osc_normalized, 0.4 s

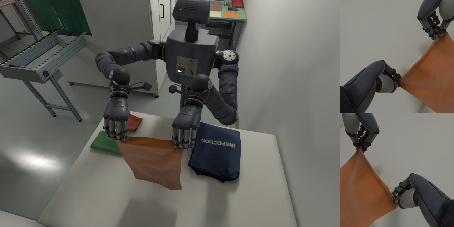R 723 -63 1288, 54 11 -84, 71 48 52, 0, tips 17 39 125, 21 55 127, 4 49 125, -13 47 122, -28 49 109. L 690 133 1291, 54 10 -84, -83 20 -51, 0, tips 15 -45 124, 23 -53 126, 3 -47 125, -13 -47 121, -28 -49 109. Base. Camera 959 201 1767, -62 -23 -75, -34 94 -1

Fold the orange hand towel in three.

[0.189, -0.219, -0.169, -0.011, 0.052, -0.054, 1.00, 0.000, 0.000, 0.000, 0.000, 0.000, 0.000, 0.000, 0.000, 0.000, 0.000, 0.000, 0.000, 0.000, 0.000, 0.000, 0.226, -0.219, -0.129, -0.009, 0.056, -0.060, 1.00, 0.000, 0.000, 0.000, 0.000, 0.000, 0.000, 0.000, 0.000, 0.000, 0.000, 0.000, 0.000, 0.000, 0.000, 0.000, 0.000, 0.000, 0.000]
